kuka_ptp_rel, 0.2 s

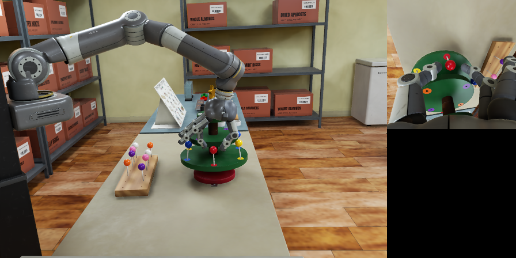R joints 13 71 -58 75 30 94 119, 513 -409 182, -9 20 -98, -73 65 20, 45, tips 0 -35 176, 30 117 163, 0 33 179, -30 119 162. Torso joints 859. Base. Camera -308 -1205 580, 65 71 -28, 73 -68 -4

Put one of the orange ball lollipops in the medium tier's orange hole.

PTP_REL {A1 -1.57, A2 -3.54, A3 -0.52, A4 5.26, A5 -2.13, A6 -1.34, A7 -4.40}
GRIP(45.6)
SET_index({index_x 0.0, index_y 1.6, index_z -1.6})
SET_ring({ring_x 0.0, ring_y 1.1, ring_z -1.1})
